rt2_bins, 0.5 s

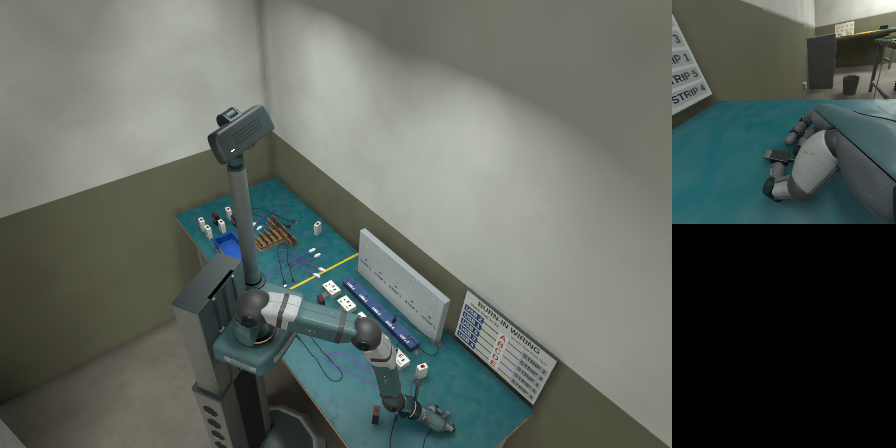R 684 185 -1, 41 65 -64, 85 -53 0, 18, tips 17 24 107, 17 70 108, 6 43 74. Base. Camera 638 -756 1617, -29 70 -65, 92 40 1

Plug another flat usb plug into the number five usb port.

0 128 128 128 128 128 128 234 128 130 128 129 122 128 128 128 128 128 128 128
